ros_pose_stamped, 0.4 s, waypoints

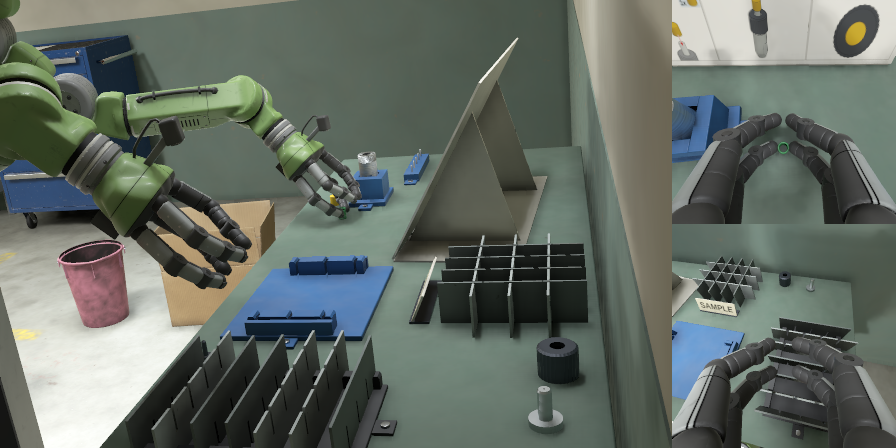R 597 -303 171, 69 16 -71, 23 -97 0, 17, tips 18 -16 146, 18 17 146, -18 17 146, -18 -17 146. L 559 305 33, 66 -7 -75, -11 -99 0, 3, tips 18 9 147, 18 -11 147, -18 -14 148, -18 14 148. Base. Camera 947 -1048 469, -28 91 -32, 96 25 -12
right_pose: {position: {x: 0.5974, y: -0.3033, z: 0.1712}, orientation: {x: -0.918, y: -0.107, z: -0.380, w: 0.043}}
right_gripper: {position: 0.0171}
right_thumb: {thumb_x: 0.0184, thumb_y: -0.0164, thumb_z: 0.1462}
right_index: {index_x: 0.0184, index_y: 0.0167, index_z: 0.1461}
right_middle: {middle_x: -0.0184, middle_y: 0.0167, middle_z: 0.1461}
right_ring: {ring_x: -0.0184, ring_y: -0.0167, ring_z: 0.1461}
left_pose: {position: {x: 0.5593, y: 0.3052, z: 0.0327}, orientation: {x: 0.933, y: -0.054, z: 0.356, w: 0.018}}
left_gripper: {position: 0.0034}
left_thumb: {thumb_x: 0.0184, thumb_y: 0.0088, thumb_z: 0.1467}
left_index: {index_x: 0.0184, index_y: -0.0106, index_z: 0.1468}
left_middle: {middle_x: -0.0184, middle_y: -0.0143, middle_z: 0.1477}
left_ring: {ring_x: -0.0184, ring_y: 0.0137, ring_z: 0.1477}
base: {forward: 0.0000, left: 0.0000, turn_left: 0.000}

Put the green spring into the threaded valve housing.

right_pose: {position: {x: 0.5977, y: -0.3034, z: 0.1710}, orientation: {x: -0.918, y: -0.107, z: -0.380, w: 0.043}}
right_gripper: {position: 0.0174}
right_thumb: {thumb_x: 0.0184, thumb_y: -0.0172, thumb_z: 0.1468}
right_index: {index_x: 0.0184, index_y: 0.0169, index_z: 0.1470}
right_middle: {middle_x: -0.0184, middle_y: 0.0169, middle_z: 0.1470}
right_ring: {ring_x: -0.0184, ring_y: -0.0169, ring_z: 0.1470}
left_pose: {position: {x: 0.5593, y: 0.3052, z: 0.0387}, orientation: {x: 0.931, y: -0.052, z: 0.360, w: 0.022}}
left_gripper: {position: 0.0005}
left_thumb: {thumb_x: 0.0184, thumb_y: 0.0030, thumb_z: 0.1449}
left_index: {index_x: 0.0184, index_y: -0.0033, index_z: 0.1440}
left_middle: {middle_x: -0.0184, middle_y: -0.0064, middle_z: 0.1444}
left_ring: {ring_x: -0.0184, ring_y: 0.0058, ring_z: 0.1444}
base: {forward: -0.0003, left: 0.0001, turn_left: 0.000}
